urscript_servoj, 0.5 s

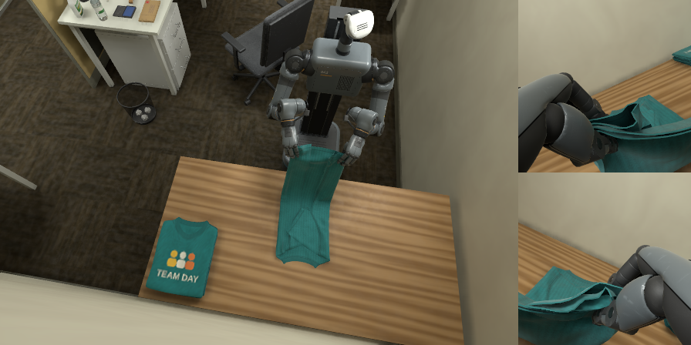R joints 25 16 -7 133 19 -95 33, 561 -151 290, 28 31 -91, 95 0 30, 0, tips 15 38 125, 24 51 125, 6 53 125, -13 48 121. L joints 29 12 -21 129 8 -93 42, 560 58 288, 29 -32 -90, -95 2 -31, 0, tips 17 -37 124, 24 -52 125, 6 -54 125, -13 -48 121. Torso joints 582. Base. Camera 1251 -209 1557, -41 -7 -91, -16 99 0
servoj([0.4396, 0.2792, -0.1146, 2.3144, 0.3263, -1.6561, 0.5759]) # right
rq_move(255) # right
set_thumb([0.015, 0.038, 0.125]) # right
set_index([0.024, 0.051, 0.125]) # right
set_middle([0.006, 0.053, 0.125]) # right
set_ring([-0.013, 0.048, 0.121]) # right
servoj([0.5143, 0.2135, -0.3701, 2.2535, 0.1426, -1.6305, 0.7348]) # left
rq_move(255) # left
set_thumb([0.017, -0.037, 0.124]) # left
set_index([0.024, -0.052, 0.125]) # left
set_middle([0.006, -0.054, 0.125]) # left
set_ring([-0.013, -0.048, 0.121]) # left
set_torso([0.582])
set_base([0.000, 0.000, 0.0000])

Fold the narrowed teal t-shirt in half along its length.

servoj([0.3866, 0.2707, -0.1314, 2.2746, 0.3235, -1.6168, 0.5652]) # right
set_thumb([0.022, 0.076, 0.106]) # right
set_index([0.022, 0.030, 0.115]) # right
set_middle([0.006, 0.042, 0.119]) # right
set_ring([-0.012, 0.048, 0.120]) # right
servoj([0.4626, 0.2122, -0.3832, 2.2159, 0.1469, -1.5927, 0.7304]) # left
set_thumb([0.022, -0.072, 0.106]) # left
set_index([0.022, -0.031, 0.115]) # left
set_middle([0.006, -0.042, 0.119]) # left
set_ring([-0.013, -0.047, 0.121]) # left
set_base([0.000, 0.000, -0.0001])
